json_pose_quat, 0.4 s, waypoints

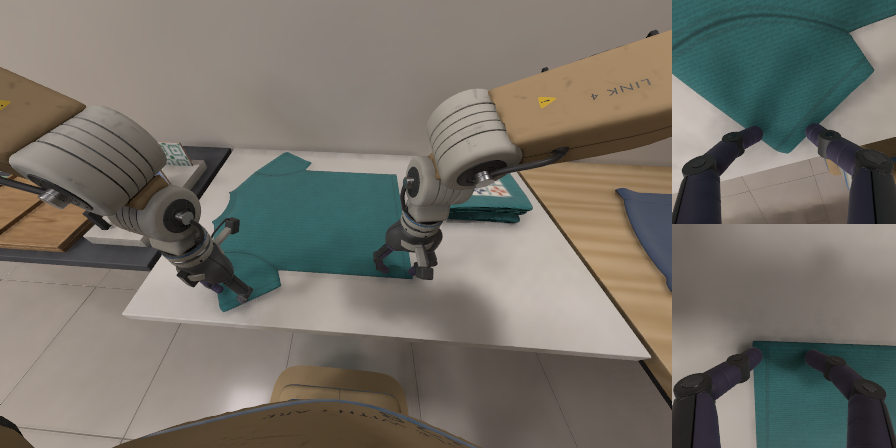R 356 -107 22, 0 0 -100, -1 100 0, 40, tips 0 -29 146, 0 28 146. L 277 231 22, 0 0 -100, -26 -96 0, 40, tips 0 29 146, 0 -28 147. Base. Head 5 49. Camera 112 7 445, 65 5 -76, 8 -100 0
{"right": {"position": [0.356, -0.107, 0.022], "rotation": [0.001, 0.003, -1.000, 0.000], "gripper": 0.040, "thumb": [0.000, -0.029, 0.146], "index": [0.000, 0.028, 0.146]}, "left": {"position": [0.277, 0.231, 0.022], "rotation": [0.001, -0.991, 0.133, -0.001], "gripper": 0.040, "thumb": [0.000, 0.029, 0.146], "index": [0.000, -0.028, 0.147]}, "base": [0.000, 0.000, 0.000], "head": [0.081, 0.862]}

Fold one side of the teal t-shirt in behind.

{"right": {"position": [0.356, -0.106, 0.016], "rotation": [0.000, 0.002, -1.000, -0.001], "index": [0.000, 0.028, 0.147]}, "left": {"position": [0.278, 0.231, 0.016], "rotation": [0.001, -0.991, 0.133, -0.002]}}
